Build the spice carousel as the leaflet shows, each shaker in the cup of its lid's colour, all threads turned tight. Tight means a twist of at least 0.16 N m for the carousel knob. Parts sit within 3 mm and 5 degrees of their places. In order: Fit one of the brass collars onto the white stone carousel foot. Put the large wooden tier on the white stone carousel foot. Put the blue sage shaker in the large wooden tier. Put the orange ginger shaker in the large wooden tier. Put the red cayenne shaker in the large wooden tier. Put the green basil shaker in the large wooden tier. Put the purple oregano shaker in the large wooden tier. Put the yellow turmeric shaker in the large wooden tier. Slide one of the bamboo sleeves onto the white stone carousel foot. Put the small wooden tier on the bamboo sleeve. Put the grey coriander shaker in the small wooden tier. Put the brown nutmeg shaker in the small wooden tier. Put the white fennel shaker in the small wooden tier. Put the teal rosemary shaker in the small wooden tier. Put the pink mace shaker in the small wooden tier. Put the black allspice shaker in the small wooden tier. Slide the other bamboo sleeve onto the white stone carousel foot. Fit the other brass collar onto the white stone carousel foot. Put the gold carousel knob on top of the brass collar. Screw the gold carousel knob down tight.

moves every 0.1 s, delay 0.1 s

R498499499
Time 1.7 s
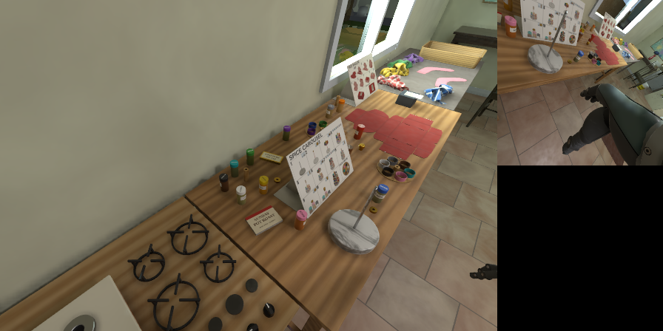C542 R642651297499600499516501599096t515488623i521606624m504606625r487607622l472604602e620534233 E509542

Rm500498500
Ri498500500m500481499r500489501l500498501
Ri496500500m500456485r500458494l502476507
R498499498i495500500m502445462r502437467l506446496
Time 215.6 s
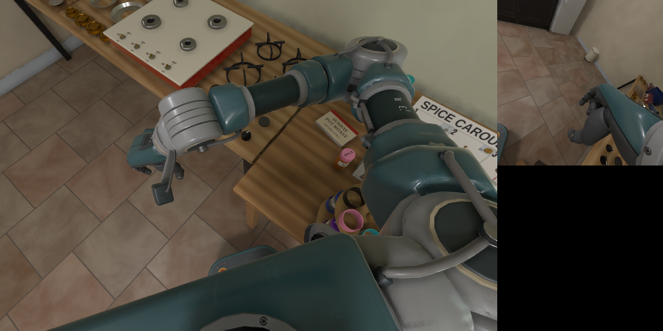C566 R453615297500600500401500514037t515511624i515582625m506544574r490541566l479539559e551575330 E483566

B522531517
B519526514
B515521511
B511516509
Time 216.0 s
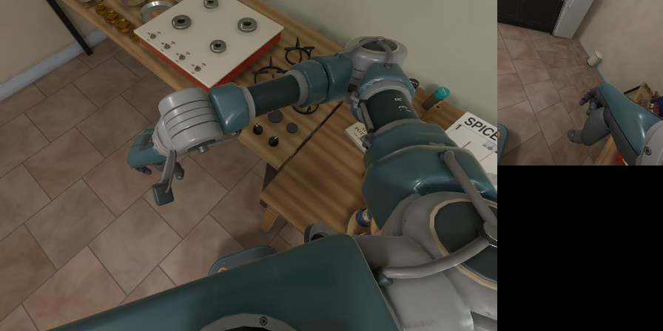C566 R453615297500600500401500514037t515511624i515582625m506544574r490541566l479539559e552575330 E483566

B507510506
B503505503
hold
hold
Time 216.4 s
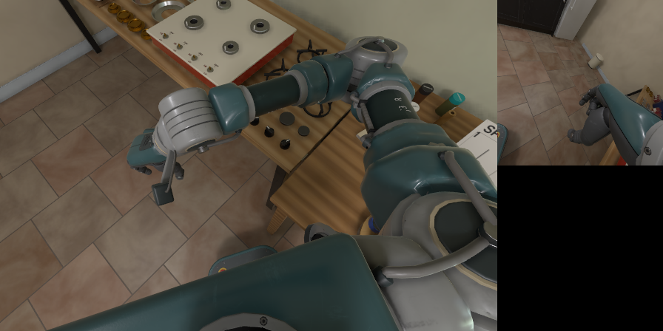C566 R453615297500600500401500515037t515511624i515582625m506544574r490541566l479539559e552575330 E483566

hold
hold
hold
hold
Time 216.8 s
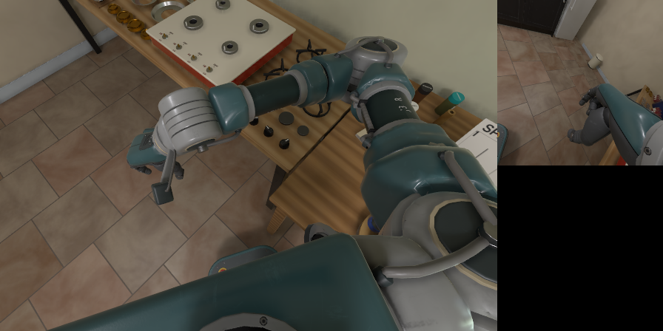C566 R452615297500600500401500515037t515511624i515582625m506544574r490541566l479539559e551575330 E483566

hold
hold
Re501513495
Re501529489
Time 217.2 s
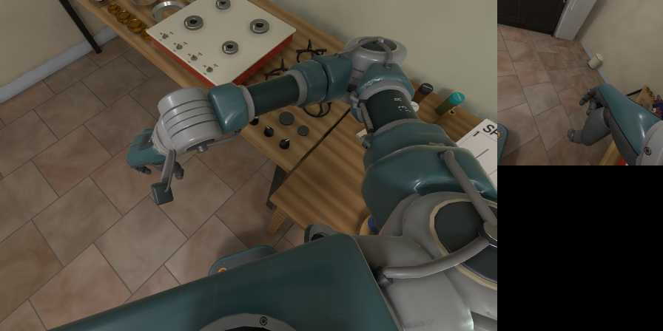C566 R452615297500600500401500514037t515511624i515582625m506544574r490541566l479539559e551575330 E483566

Re499537484
Re497538482
Re496538480
Re494537478
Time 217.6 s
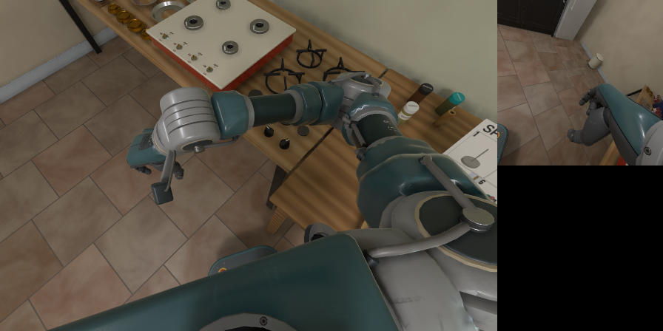C566 R452615297500600499401500514037t515511624i515582625m506544574r490541566l479539559e550589324 E483566

Re492536476
R500501499e490534474
Re489533472
Re488528474
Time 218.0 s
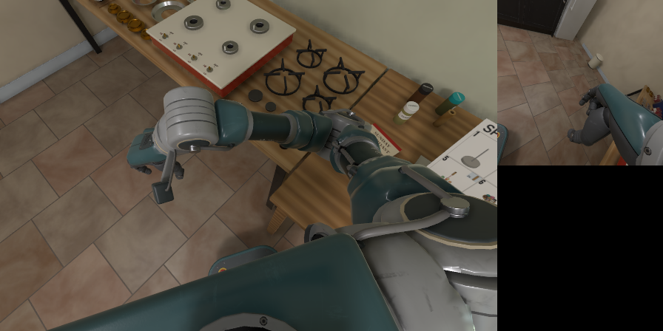C566 R452615298500600499401500514037t515511624i515582625m506544574r490541566l479539559e547604314 E483566

hold
hold
hold
hold
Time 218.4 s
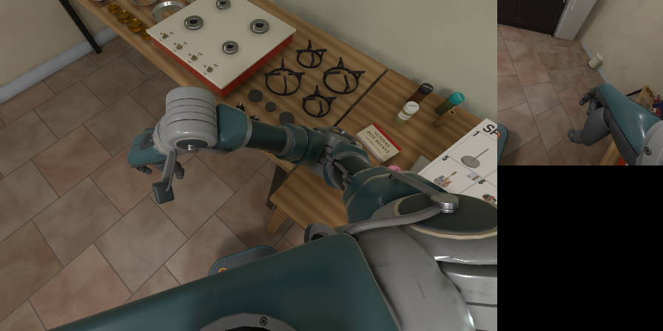C566 R452615298500600500401500514037t515511624i515582625m506544574r490541566l479539559e544612308 E483566

hold
R508497505500504500500e511494505
R518495514500508500500e525485511
R530499524501513500500e543476513
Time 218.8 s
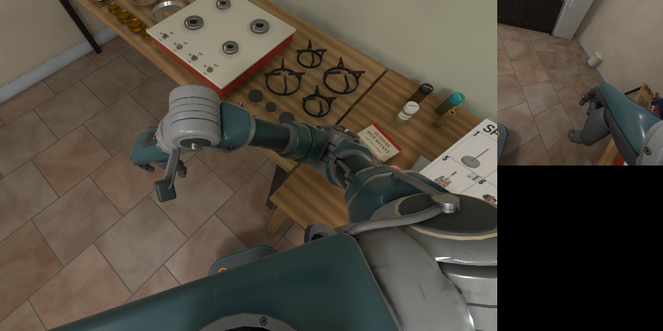C566 R455614300500600500402500518037t515511624i515582625m506544574r490541566l479539559e546611309 E483566

R538505531501516499500e552479504
R543508533501518499500e554487492
R543509532501518500500e551491483
R544509532501518500500e549489481
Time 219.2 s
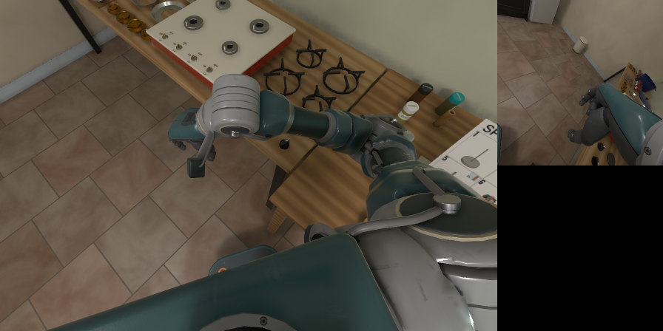C566 R471617313500600501409500541037t515511624i515582625m506544574r490541566l479539559e565603310 E483566

R544509532501519499500e546486480
R545508532501519499500e543483480
R545506531501519499500e540481480
R545505531501520499500
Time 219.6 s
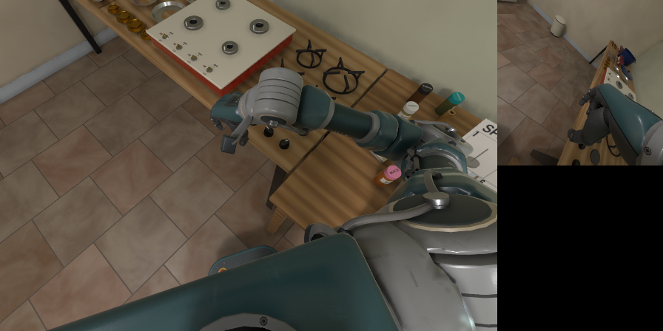C566 R490620327501600501423500564037t515511624i515582625m506544574r490541566l479539559e584598302 E483566

R544504530501520499500
R544504530501519498500
R543503530502519498500
R543503531502520498500
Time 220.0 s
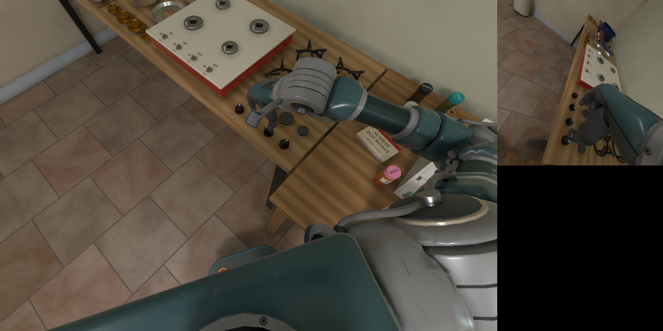C566 R509622341503600502445500583037t515511624i515582625m506544574r490541566l479539559e598589295 E483566

R543503530501520498500
R543503529501519498500
R543503528501519498500e510488492
R543503528501520498500e508491493
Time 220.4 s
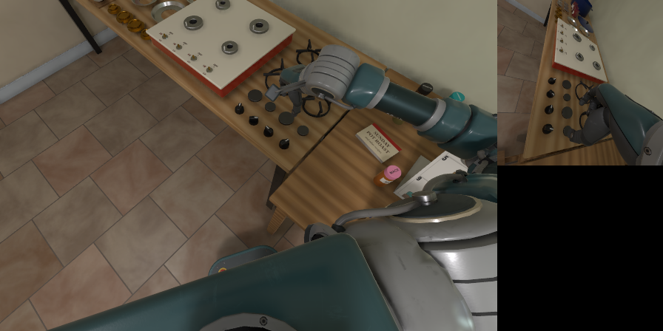C566 R528624354506600502471500596037t515511624i515582625m506544574r490541566l479539559e604581291 E483566

R544504526500520498500e508491494
R546504525500519499500e507490495
R547505524501519499500
R549507523501519499500
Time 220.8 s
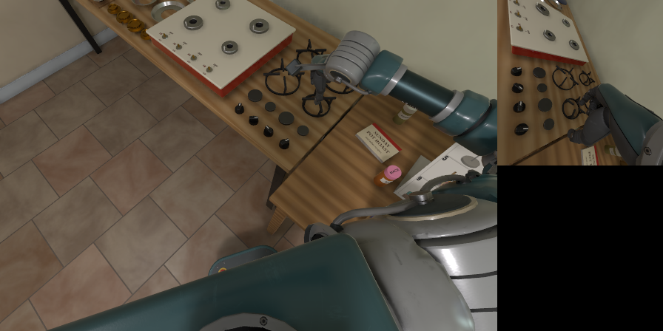C566 R547626366508600499499501600037t515511624i515582625m506544574r490541566l479539559e607577288 E483566

R549508522500519500500
R550509521500518500500
R551510519501517500500
R552511517501516501500
